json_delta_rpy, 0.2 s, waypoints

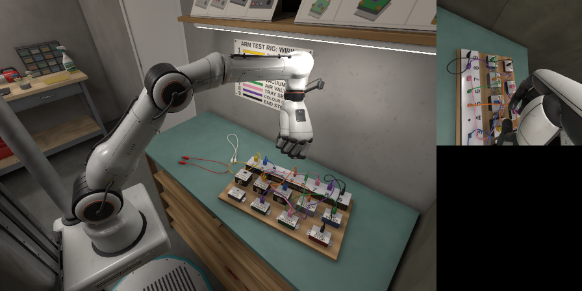R 685 -103 215, -5 33 -94, -34 -89 -29, 10, tips 25 44 155, 25 89 156, 9 62 105, -14 57 93, -30 55 85. Base. Camera 162 -526 731, 39 70 -60, 85 -53 -7

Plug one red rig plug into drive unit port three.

{"arm": {"position": {"x": 5.3, "y": 31.8, "z": 0.9}, "rotation": {"roll": 5.9, "pitch": -1.5, "yaw": 13.6}, "thumb": {"thumb_x": 0.0, "thumb_y": 0.1, "thumb_z": 0.0}, "index": {"index_x": 0.2, "index_y": 0.0, "index_z": 0.4}, "middle": {"middle_x": -0.1, "middle_y": 0.2, "middle_z": 0.3}, "little": {"little_x": -0.3, "little_y": -0.2, "little_z": 0.2}}, "base": {"forward": 0.1, "left": -0.1, "turn_left": 0.0}}
